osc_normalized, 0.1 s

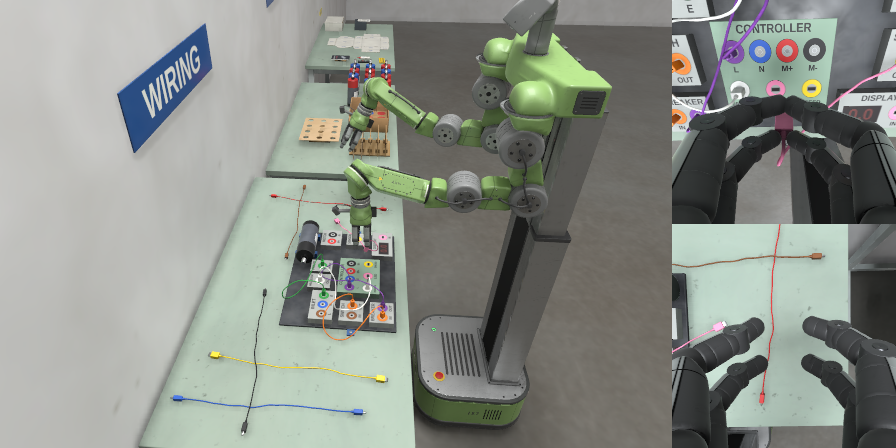R 568 -338 1069, 41 0 -91, 0 -100 0, 30, tips 18 -23 147, 18 23 146, -18 23 147, -18 -23 147. L 486 155 966, -7 0 -100, -5 -100 0, 0, tips 18 6 141, 18 -5 142, -18 -10 147, -18 11 147. Base. Camera 473 1370 1925, 7 -80 -59, -100 -8 0

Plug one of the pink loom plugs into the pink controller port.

[0.000, 0.000, 0.000, 0.000, 0.000, 0.000, 0.52, 0.000, 0.000, 0.000, 0.000, 0.000, 0.000, 0.000, 0.000, 0.000, 0.000, 0.000, 0.000, -0.005, 0.032, -0.042, -0.003, 0.099, 0.013, 0.89, 0.000, 0.006, 0.001, 0.000, -0.013, 0.001, 0.000, -0.013, 0.000, 0.000, 0.006, 0.000, 0.000, 0.000, 0.000]
